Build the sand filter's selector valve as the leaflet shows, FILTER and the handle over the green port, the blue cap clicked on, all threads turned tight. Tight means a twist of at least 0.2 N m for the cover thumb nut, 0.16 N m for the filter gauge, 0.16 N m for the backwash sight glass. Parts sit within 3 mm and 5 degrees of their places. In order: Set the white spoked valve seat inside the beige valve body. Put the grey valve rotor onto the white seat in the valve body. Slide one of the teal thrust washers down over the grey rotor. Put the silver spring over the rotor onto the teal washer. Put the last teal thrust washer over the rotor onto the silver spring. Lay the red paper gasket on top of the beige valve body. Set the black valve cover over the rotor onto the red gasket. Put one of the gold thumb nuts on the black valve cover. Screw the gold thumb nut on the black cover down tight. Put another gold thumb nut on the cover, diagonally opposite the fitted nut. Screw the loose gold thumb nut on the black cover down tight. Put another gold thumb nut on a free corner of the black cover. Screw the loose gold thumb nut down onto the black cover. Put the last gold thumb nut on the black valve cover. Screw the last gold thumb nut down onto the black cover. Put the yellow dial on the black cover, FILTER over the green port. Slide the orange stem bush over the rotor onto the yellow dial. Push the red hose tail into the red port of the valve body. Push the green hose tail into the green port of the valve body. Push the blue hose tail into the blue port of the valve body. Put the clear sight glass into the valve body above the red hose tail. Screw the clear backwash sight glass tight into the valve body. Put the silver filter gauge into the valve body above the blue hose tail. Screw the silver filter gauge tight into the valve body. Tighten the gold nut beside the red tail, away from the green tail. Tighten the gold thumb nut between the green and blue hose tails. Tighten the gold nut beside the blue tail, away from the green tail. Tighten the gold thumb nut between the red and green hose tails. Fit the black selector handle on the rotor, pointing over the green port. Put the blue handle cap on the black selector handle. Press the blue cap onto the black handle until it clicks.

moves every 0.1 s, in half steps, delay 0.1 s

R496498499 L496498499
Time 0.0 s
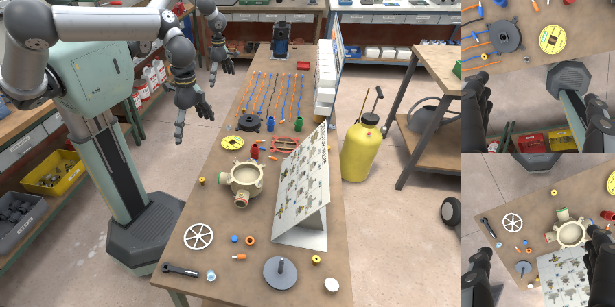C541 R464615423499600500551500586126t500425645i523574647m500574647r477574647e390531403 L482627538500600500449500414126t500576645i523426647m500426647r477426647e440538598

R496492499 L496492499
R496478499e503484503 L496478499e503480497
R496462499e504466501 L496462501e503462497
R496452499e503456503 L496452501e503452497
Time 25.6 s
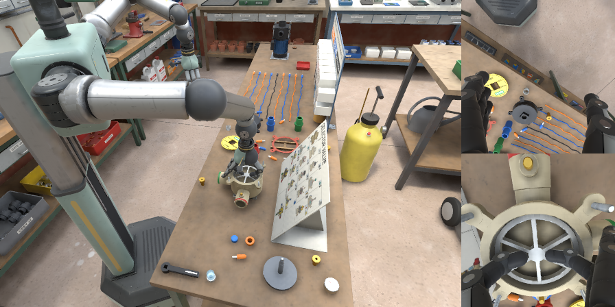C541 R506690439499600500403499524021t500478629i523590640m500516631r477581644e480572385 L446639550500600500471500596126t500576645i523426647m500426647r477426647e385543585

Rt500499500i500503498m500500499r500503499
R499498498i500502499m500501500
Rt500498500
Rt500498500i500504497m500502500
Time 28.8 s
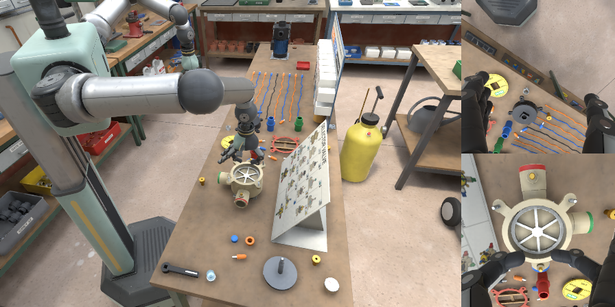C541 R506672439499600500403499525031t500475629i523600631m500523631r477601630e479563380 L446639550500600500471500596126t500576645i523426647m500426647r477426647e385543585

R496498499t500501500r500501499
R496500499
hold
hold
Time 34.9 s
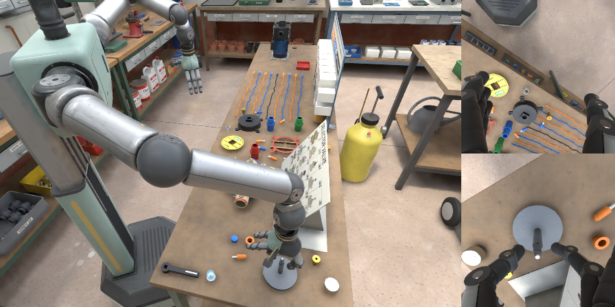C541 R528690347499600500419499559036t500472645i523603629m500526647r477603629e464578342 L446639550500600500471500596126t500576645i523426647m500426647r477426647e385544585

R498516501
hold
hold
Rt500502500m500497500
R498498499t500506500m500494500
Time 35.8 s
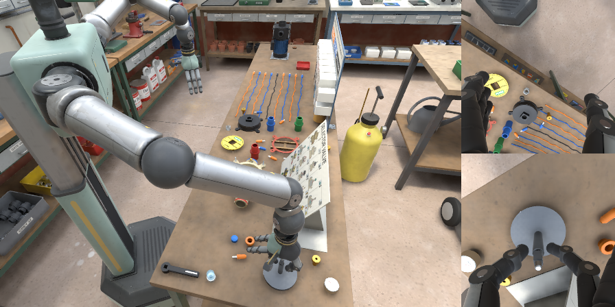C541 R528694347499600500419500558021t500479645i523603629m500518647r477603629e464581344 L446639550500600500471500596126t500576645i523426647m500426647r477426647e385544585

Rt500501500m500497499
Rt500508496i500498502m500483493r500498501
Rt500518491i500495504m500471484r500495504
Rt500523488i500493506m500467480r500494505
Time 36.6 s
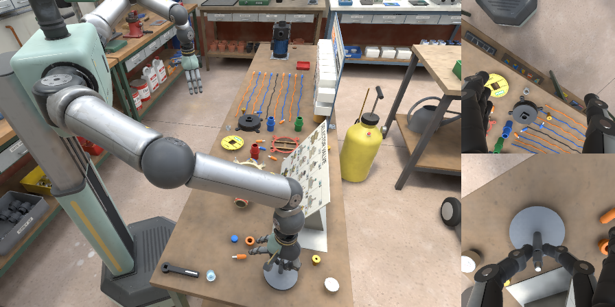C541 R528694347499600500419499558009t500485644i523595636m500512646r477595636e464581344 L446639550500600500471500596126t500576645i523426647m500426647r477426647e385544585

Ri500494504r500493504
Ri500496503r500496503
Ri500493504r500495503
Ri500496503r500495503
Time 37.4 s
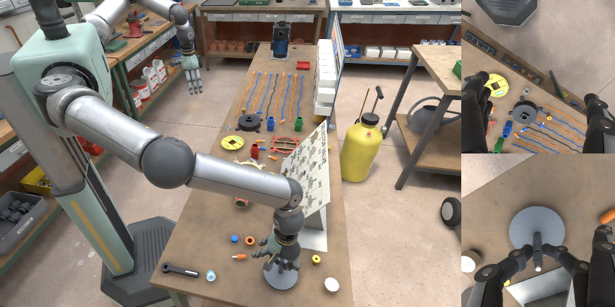C541 R528694347499600500419499558009t500485644i523582644m500512646r477586642e464581344 L446639550500600500471500596126t500576645i523426647m500426647r477426647e385544585

R498494501r500503498
R496484501r500503498
R496472501r500499500
R498458499r500498501
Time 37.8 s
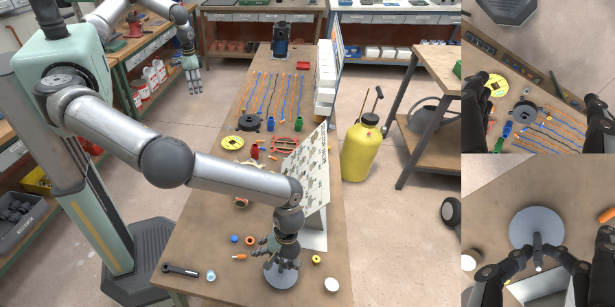C541 R528692347499600500419499558009t500485644i523586642m500512646r477587641e464580344 L446639550500600500471500596126t500576645i523426647m500426647r477426647e385544585

R498446499
R498440501r500497501
R496444501
R496464499
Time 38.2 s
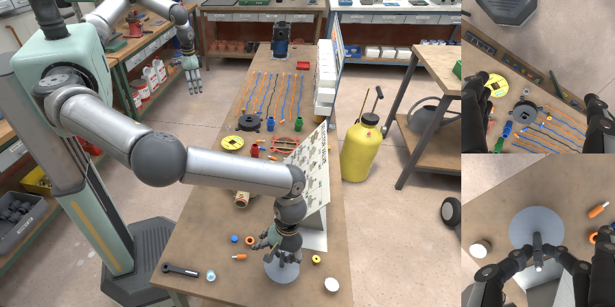C541 R528681347500600500419500558009t500485644i523587642m500512646r477583643e462575340 L446639550500600500471500596126t500576645i523426647m500426647r477426647e385544585

Rr500496502
hold
R499498502
R497494503
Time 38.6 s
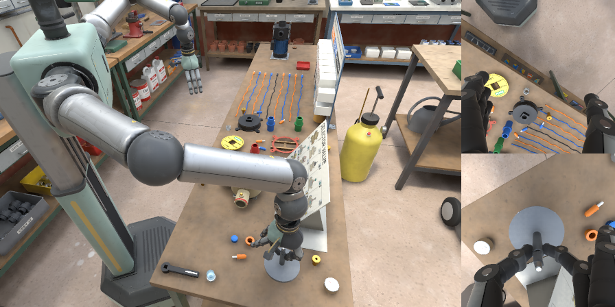C541 R528679347499600500419499558009t500485644i523587642m500512646r477579645e461573339 L446639550500600500471500596126t500576645i523426647m500426647r477426647e385544585

R494480517500498500500
R490466530
R486450548500496500500e500472500 Le504502499
R482438561500494500500
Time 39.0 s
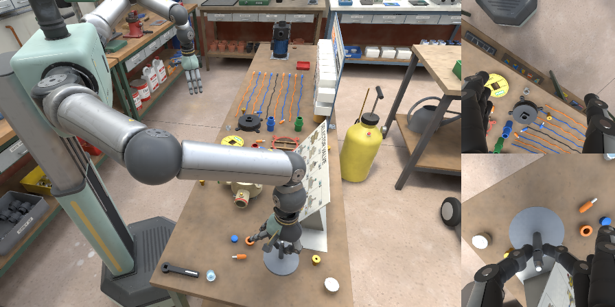C541 R527674352499600500418499558009t500485644i523587642m500512646r477578645e461572338 L446639550500600500471500596126t500576645i523426647m500426647r477426647e385544585

R480430576499492502500
R476432585501492502500
R475442595502492501500
R474458599502492501500
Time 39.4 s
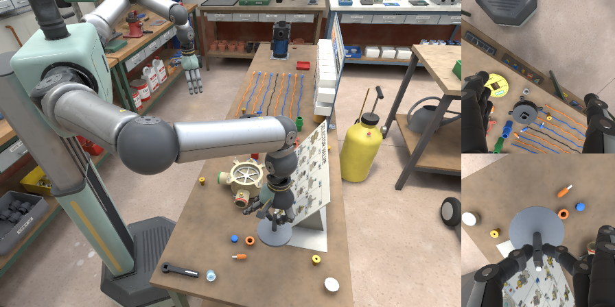C541 R523661368499600501415499553009t500485644i523587642m500512646r477578645e460565338 L446639550500600500471500596126t500576645i523426647m500426647r477426647e385544585

R473474605501492502500e525474538
R472484608501492502500e531472547
R472492606501492502500e531484547
R472496606502492501500e532492552
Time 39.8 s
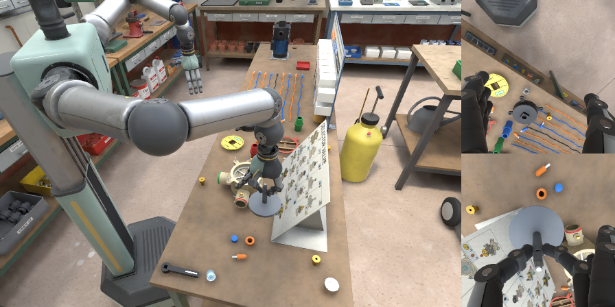C541 R518656391498600501412498548009t500485644i523587642m500512646r477578645e464560344 L446639550500600500471500596126t500576645i523426647m500426647r477426647e385544585

R472498608502490501500e532496554
R472496608502490501500e533500562
R472498608502492501500e531498564
R472498606502492501500e529498570
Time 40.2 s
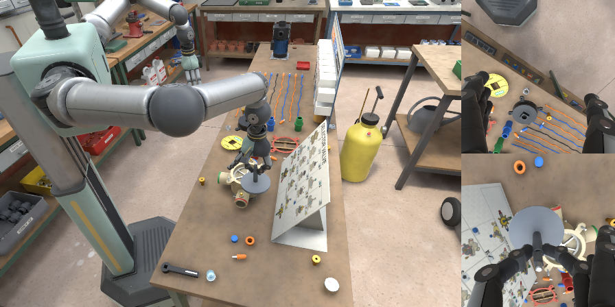C541 R512656415498600502409497541009t500485644i523587642m500512646r477578645e471559356 L446639550500600500471500596126t500576645i523426647m500426647r477426647e385544585

R474500599502492501500e527502571
R478504585502494501500e523508564
R484516562502496501500e517512552
R488528538502496501500e512514540
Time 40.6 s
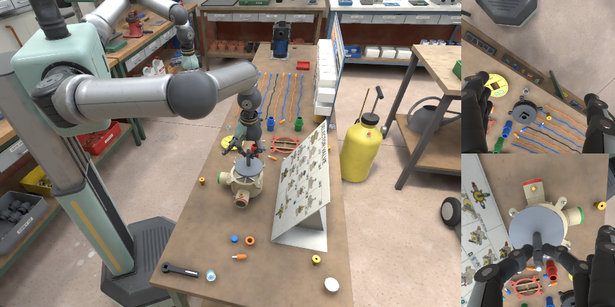C541 R507657435497600503407496537009t500485644i523587642m500512646r477578645e476559370 L446639550500600500471500596126t500576645i523426647m500426647r477426647e385544585

R494532515e507518520
R498528501
R499516498
hold
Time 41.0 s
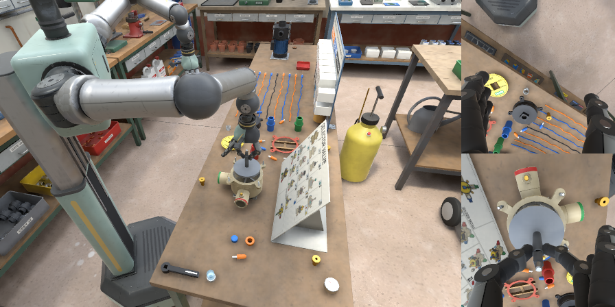C541 R506664439497600503407496536009t500485644i523587642m500512646r477578645e478562375 L446639550500600500471500596126t500576645i523426647m500426647r477426647e385544585

hold
hold
hold
hold
R499498496
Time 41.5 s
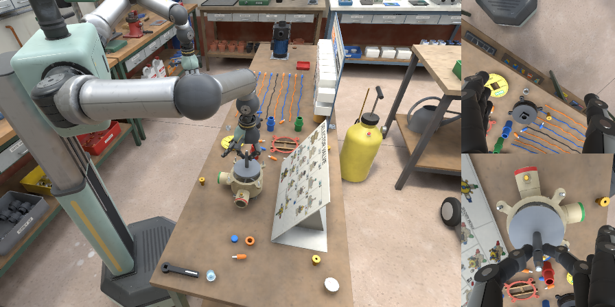C541 R506664439497600503407496536009t500485644i523587642m500512646r477578645e478563375 L446639550500600500471500596126t500576645i523426647m500426647r477426647e385544585

hold
R497498497
hold
hold
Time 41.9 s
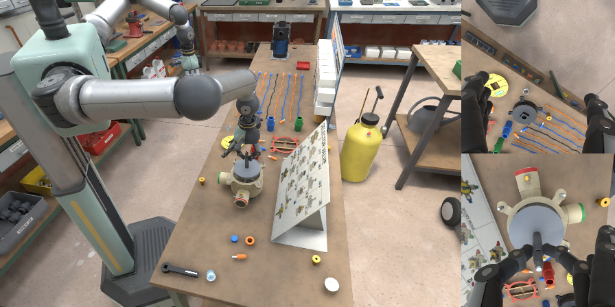C541 R506664438497600503407496536009t500485644i523587642m500512646r477578645e478563374 L446639550500600500471500596126t500576645i523426647m500426647r477426647e385544585

R497510497
R495522497500502500500
R494520498
R498512499
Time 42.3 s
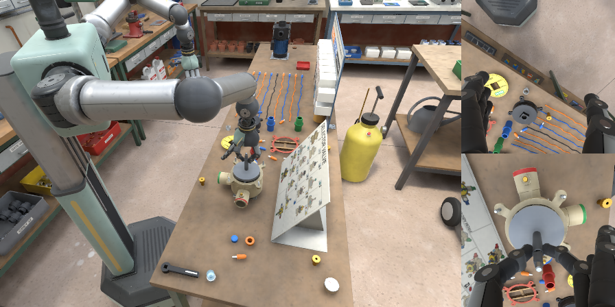C541 R506667438497600503407496536009t500485644i523587642m500512646r477578645e478564375 L446639550500600500471500596126t500576645i523426647m500426647r477426647e385544585

R498510499
R496508499
R498504499
R499500498
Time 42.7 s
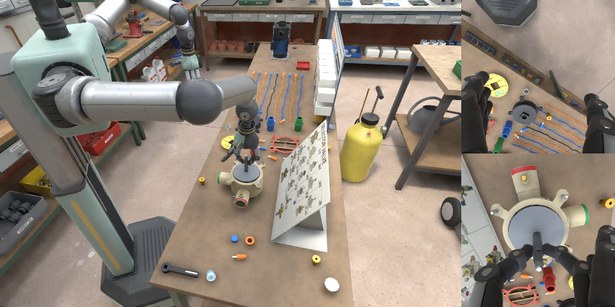C541 R506670438497600503407496536009t500485644i523587642m500512646r477578645e478566375 L446639550500600500471500596126t500576645i523426647m500426647r477426647e385544585

hold
hold
R498500499
R498504499
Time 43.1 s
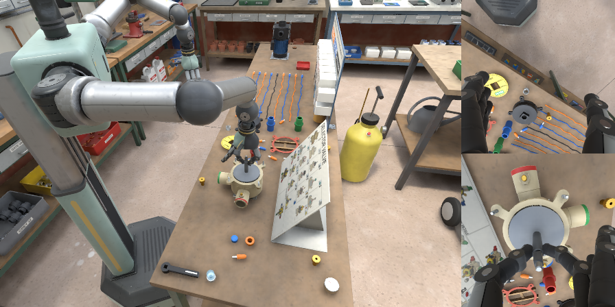C541 R506670438497600503407496536009t500485644i523587642m500512646r477578645e478566375 L446639550500600500471500596126t500576645i523426647m500426647r477426647e385544585

R499508498
R499508498
R498506499502500501500
R498506499t500517492m500473485
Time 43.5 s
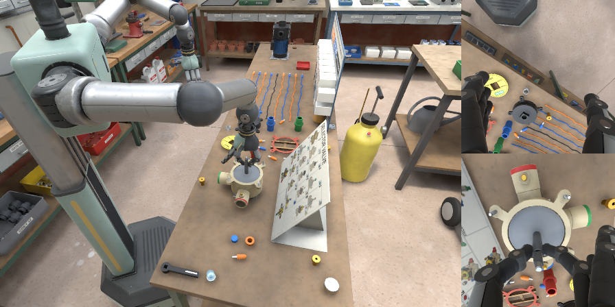C541 R506672438497600503407496536009t500485644i523587642m500512646r477578645e478567375 L446639550500600500471500596126t500576645i523426647m500426647r477426647e385544585

R499504498t500506498i500501500m500490496
Rt500499500m500500501
Rm500501500
Rt500499500
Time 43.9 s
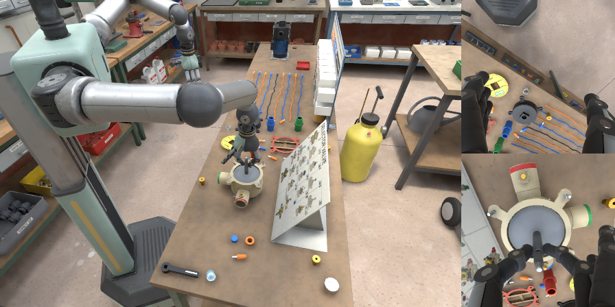C541 R506672438497600504407495536012t500484644i523587641m500514647r477578645e478568375 L446639550500600500471500596126t500576645i523426647m500426647r477426647e385544585

Rt500499500m500500499
Rt500497500m500502499
Rt500492500i500505497m500508500r500508496
Rt500487500i500510493m500513500r500514492
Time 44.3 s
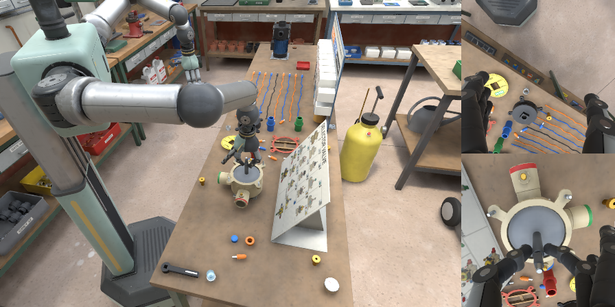C541 R506673438496600504407495536015t500482644i523587641m500515646r477578645e478568375 L446639550500600500471500596126t500576645i523426647m500426647r477426647e385544585

Rt500490500i500510493m500510500r500517489
Rt500495500i500510492r500516489
Ri500505496m500501500r500512491
Rt500500501i500504496
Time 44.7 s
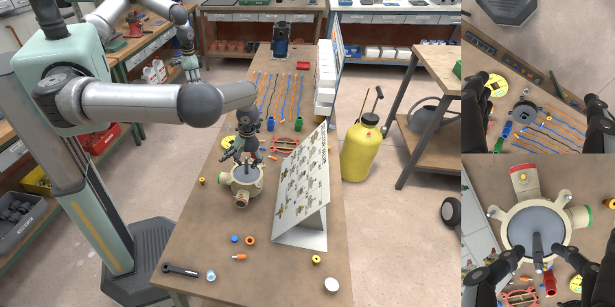C541 R506673438497600504407495536036t500472644i523598633m500526646r477596634e478568375 L446639550500600500471500596126t500576645i523426647m500426647r477426647e385544585

Ri500503497r500504496
Ri500503497r500503498
Ri500503498
hold
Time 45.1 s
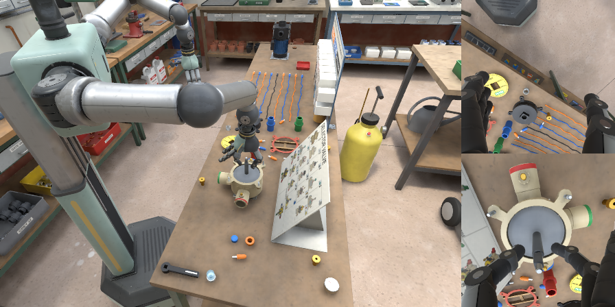C541 R506673438497600504407495536036t500472645i523599633m500526646r477602629e478568375 L446639550500600500471500596126t500576645i523426647m500426647r477426647e385544585

Ri500504496
Ri500502498
hold
Ri500501499
hold
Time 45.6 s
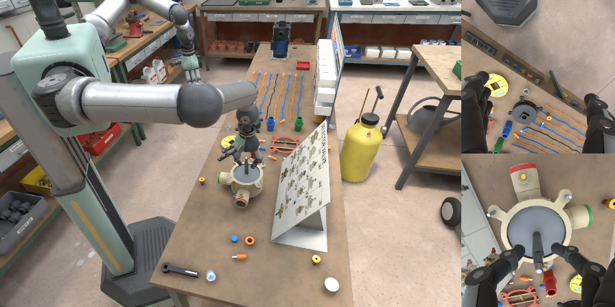C541 R506673438497600504407495536036t500472645i523602629m500526646r477603629e478568375 L446639550500600500471500596126t500576645i523426647m500426647r477426647e385544585

hold
R498480499
R498462499
R498452499
R497450497
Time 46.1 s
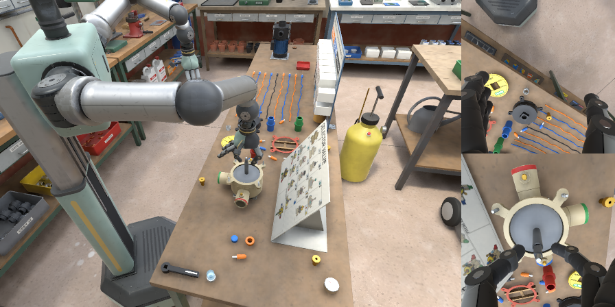C541 R506668438497600504407495536036t500472645i523603629m500526646r477603629e478566374 L446639550500600500471500596126t500576645i523426647m500426647r477426647e385544585

R497446497
R499450498
R499470498
R499490498
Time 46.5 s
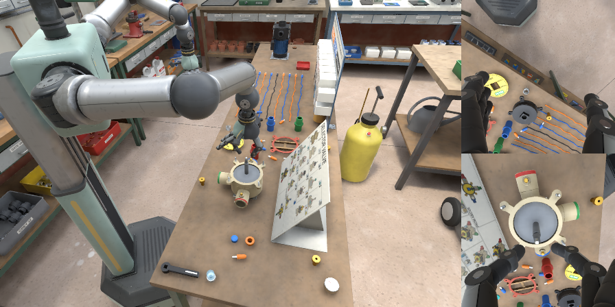C541 R506657438497600504407495536036t500472645i523603629m500526646r477603629e477561372 L446639550500600500471500596126t500576645i523426647m500426647r477426647e385544585

hold
R498498499
Rm500501501
Rt500493502m500507502
Rt500477504m500522504
Rt500461502m500538502
